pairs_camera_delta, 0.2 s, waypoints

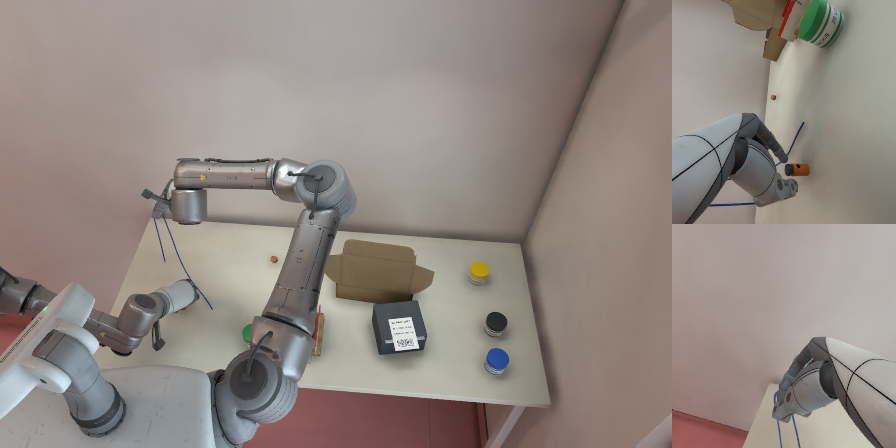R -454 -38 1403, -65 44 62, 12 -75 65, 0, tips 19 44 122, 20 56 123, 7 48 67, -11 47 60. L -418 206 1485, -32 17 93, -81 45 -37, 15, tips 15 -29 134, 16 -73 136, 7 -47 80, -11 -43 71. Base. Camera 2061, 2 -68 -74

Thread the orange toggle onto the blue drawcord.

R: position x=+0 y=+0 z=+0 thumb thumb_x=+1 thumb_y=+7 thumb_z=-3 index index_x=+1 index_y=-6 index_z=-3 middle middle_x=+0 middle_y=+0 middle_z=+0 ring ring_x=+0 ring_y=+0 ring_z=+0 | L: grip=-1 thumb thumb_x=+0 thumb_y=-1 thumb_z=+0 index index_x=+0 index_y=+1 index_z=+0 middle middle_x=+0 middle_y=+0 middle_z=+0 ring ring_x=+0 ring_y=+0 ring_z=+0 | base forward=+0 left=+0 turn_left=+0.0
